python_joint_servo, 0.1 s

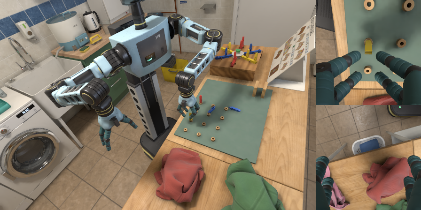R joints -51 85 69 114 -86 108 110, 361 -441 257, 0 0 -100, 0 100 0, 112, tips 19 -66 131, 19 66 131, -19 66 131, -19 -66 131. L joints 81 1 -94 85 -99 85 100, 404 -84 93, 0 0 -100, 96 27 0, 21, tips 18 18 131, 19 -19 131, -19 -18 131, -19 18 131. Torso joints 725. Base. Camera 840 -543 776, -62 40 -68, 68 71 -19
right.servo_j([-0.889, 1.476, 1.201, 1.991, -1.499, 1.877, 1.918])
right.gripper.move(0.112)
right.move_thumb(0.019, -0.066, 0.131)
right.move_index(0.019, 0.066, 0.131)
right.move_middle(-0.019, 0.066, 0.131)
right.move_ring(-0.019, -0.066, 0.131)
left.servo_j([1.409, 0.025, -1.648, 1.476, -1.731, 1.477, 1.744])
left.gripper.move(0.021)
left.move_thumb(0.018, 0.018, 0.131)
left.move_index(0.019, -0.019, 0.131)
left.move_middle(-0.019, -0.018, 0.131)
left.move_ring(-0.019, 0.018, 0.131)
torso.move(0.725)
base.move(0.000, 0.000, 0.000)

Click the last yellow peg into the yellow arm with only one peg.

left.servo_j([1.374, 0.018, -1.680, 1.453, -1.760, 1.440, 1.728])
left.gripper.move(0.012)
left.move_thumb(0.018, 0.014, 0.131)
left.move_index(0.019, -0.014, 0.131)
left.move_middle(-0.019, -0.014, 0.131)
left.move_ring(-0.019, 0.014, 0.131)
